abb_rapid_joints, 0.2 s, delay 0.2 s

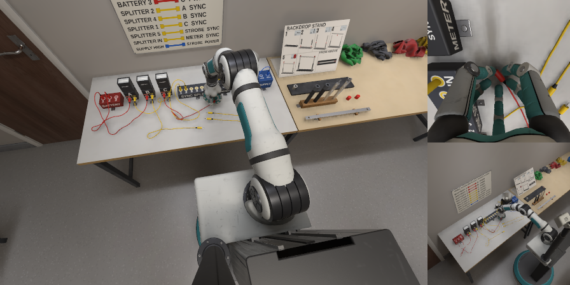R joints -6 68 66 -4 44 -115, 725 59 786, 3 -5 -100, -56 82 -6, 30, tips 0 -23 146, 22 -8 146, 14 19 147, -13 19 147, -22 -7 146. Torso joints 734. Base. Camera 6 177 1659, 44 -7 -90, -17 -99 0
MoveAbsJ [-6.1,68.4,66.1,-4.4,44.0,-115.1], vmax, fine, tool0;
g_MoveTo 30.2;
Set_thumb [0.0,-22.9,146.1];
Set_index [22.3,-7.6,146.5];
Set_middle [13.7,19.0,146.6];
Set_ring [-13.4,18.8,146.8];
Set_little [-22.4,-7.2,146.3];
Set_torso [733.5];
Set_base [0.0,0.0,0.0];

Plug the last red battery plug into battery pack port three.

MoveAbsJ [-5.9,69.9,64.8,-4.4,43.7,-115.4], vmax, fine, tool0;
g_MoveTo 24.2;
Set_thumb [0.0,-18.8,146.1];
Set_index [18.3,-5.6,146.5];
Set_middle [11.7,15.9,146.6];
Set_ring [-11.4,15.8,146.9];
Set_little [-18.4,-6.2,146.3];
